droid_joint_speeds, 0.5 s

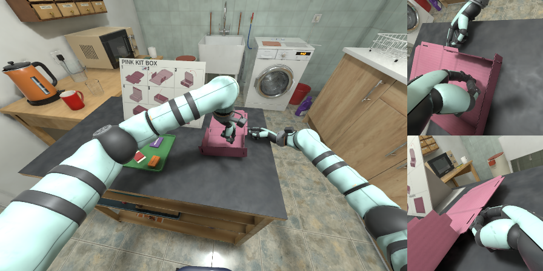R joints 50 46 -28 69 130 -57 31, 637 -174 23, -18 92 -34, 98 13 -16, 0, tips 28 66 79, 24 93 102, 4 33 54. L joints 93 20 -54 73 109 -117 69, 539 -49 95, -36 27 -89, -71 54 45, 0, tips 28 -66 79, 25 -93 102, 4 -33 54. Torso joints 158. Base. Head 2 31. Camera 210 2 471, 70 4 -71, 4 -100 -1

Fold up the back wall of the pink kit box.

[0.00, 0.00, 0.00, 0.01, 0.00, 0.00, 0.00, 1.00, 0.000, 0.000, 0.000, 0.000, 0.000, 0.000, 0.000, 0.000, 0.000, -0.01, -0.25, -0.03, -0.58, -0.21, 0.18, -0.29, 1.00, 0.000, 0.000, 0.000, -0.003, 0.002, 0.001, 0.000, 0.000, 0.000, 0.000, 0.000, 0.000, 0.000, 0.00, 0.00]
